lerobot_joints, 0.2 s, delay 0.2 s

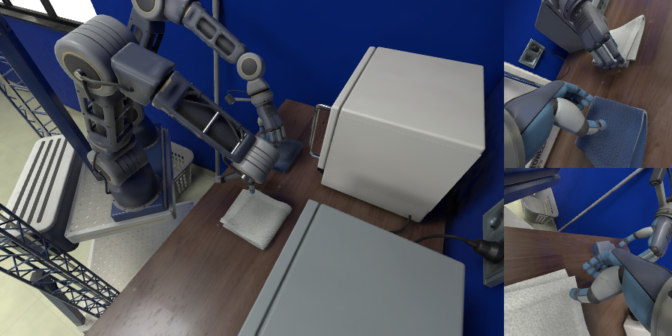R joints 49 20 16 112 30 65 -127, 552 -285 55, -1 -4 -100, 23 97 -5, 40, tips 13 13 104, 18 65 105, 4 66 105, -10 67 102. L joints 7 29 44 101 11 30 -53, 636 -167 87, 0 0 -100, -30 96 0, 39, tips 12 -13 104, 18 -65 105, 4 -65 105, -10 -66 102. Torso joints 475. Camera 453 -725 617, 15 65 -74, 97 -25 -3
{"right_j1.pos": 48.9, "right_j2.pos": 20.3, "right_j3.pos": 15.6, "right_j4.pos": 111.6, "right_j5.pos": 29.6, "right_j6.pos": 65.1, "right_j7.pos": -127.2, "right_grip.pos": 50, "right_thumb_x.pos": 12.6, "right_thumb_y.pos": 12.8, "right_thumb_z.pos": 104.5, "right_index_x.pos": 17.6, "right_index_y.pos": 65.5, "right_index_z.pos": 105.4, "right_middle_x.pos": 3.5, "right_middle_y.pos": 66.0, "right_middle_z.pos": 105.0, "right_ring_x.pos": -10.3, "right_ring_y.pos": 66.9, "right_ring_z.pos": 102.2, "left_j1.pos": 7.5, "left_j2.pos": 28.6, "left_j3.pos": 44.1, "left_j4.pos": 101.2, "left_j5.pos": 11.0, "left_j6.pos": 30.2, "left_j7.pos": -52.9, "left_grip.pos": 49, "left_thumb_x.pos": 12.5, "left_thumb_y.pos": -13.4, "left_thumb_z.pos": 104.3, "left_index_x.pos": 17.6, "left_index_y.pos": -65.2, "left_index_z.pos": 105.2, "left_middle_x.pos": 3.6, "left_middle_y.pos": -65.5, "left_middle_z.pos": 105.3, "left_ring_x.pos": -10.3, "left_ring_y.pos": -65.9, "left_ring_z.pos": 102.1, "t1.pos": 474.7}

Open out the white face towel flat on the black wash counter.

{"right_j1.pos": 50.8, "right_j2.pos": 23.4, "right_j3.pos": 17.8, "right_j4.pos": 114.5, "right_j5.pos": 29.3, "right_j6.pos": 59.6, "right_j7.pos": -129.3, "right_grip.pos": 41, "right_thumb_x.pos": 12.6, "right_thumb_y.pos": 17.8, "right_thumb_z.pos": 104.5, "right_index_x.pos": 17.6, "right_index_y.pos": 61.4, "right_index_z.pos": 105.4, "right_middle_x.pos": 3.5, "right_middle_y.pos": 63.4, "right_middle_z.pos": 105.0, "right_ring_x.pos": -10.3, "right_ring_y.pos": 62.9, "right_ring_z.pos": 102.2, "left_j1.pos": 7.4, "left_j2.pos": 28.6, "left_j3.pos": 44.1, "left_j4.pos": 101.2, "left_j5.pos": 11.0, "left_j6.pos": 30.0, "left_j7.pos": -52.9, "left_grip.pos": 48, "left_thumb_x.pos": 12.6, "left_thumb_y.pos": -12.6, "left_thumb_z.pos": 104.5, "left_index_x.pos": 17.6, "left_index_y.pos": -64.9, "left_index_z.pos": 105.3, "left_middle_x.pos": 3.6, "left_middle_y.pos": -65.4, "left_middle_z.pos": 105.0, "left_ring_x.pos": -10.3, "left_ring_y.pos": -65.2, "left_ring_z.pos": 102.1, "t1.pos": 475.7}
